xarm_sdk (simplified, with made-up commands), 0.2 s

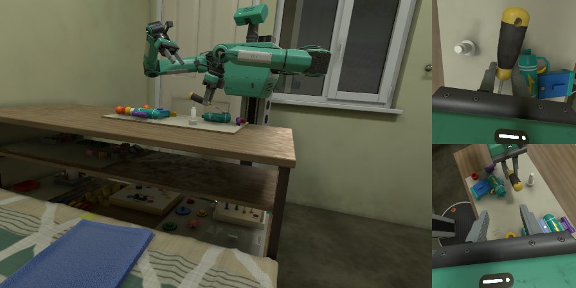R 542 -157 1035, 0 71 -70, 100 -2 -2, 54. L 575 48 861, 2 -27 -96, -98 -18 3, 26. Camera 1447 623 921, -84 -49 -23, -52 85 8
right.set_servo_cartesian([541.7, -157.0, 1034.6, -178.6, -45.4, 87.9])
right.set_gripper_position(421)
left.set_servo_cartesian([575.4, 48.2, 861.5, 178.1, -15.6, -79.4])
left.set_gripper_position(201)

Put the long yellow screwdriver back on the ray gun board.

right.set_servo_cartesian([541.9, -157.4, 1034.6, -178.6, -45.4, 88.0])
left.set_servo_cartesian([589.1, 71.8, 818.3, 179.3, -3.5, -75.1])
left.set_gripper_position(0)
